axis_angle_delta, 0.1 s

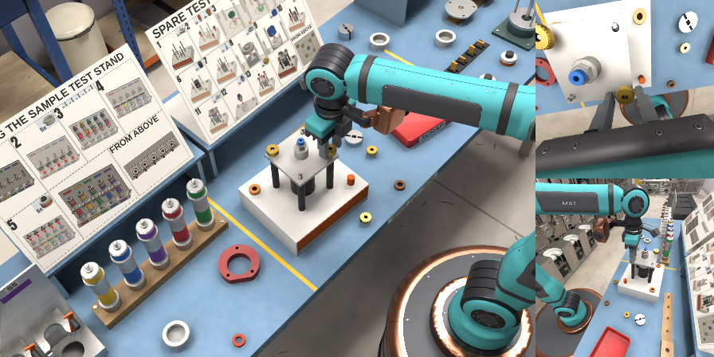R 495 38 210, 0 0 -100, -23 -97 0, 33. Camera 134 782 1216, 35 -49 -80, -86 -50 -7

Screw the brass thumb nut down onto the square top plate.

position: 0.0 0.0 0.0; rotation: -0.33 0.01 -0.94 0.2; gripper: 0.0
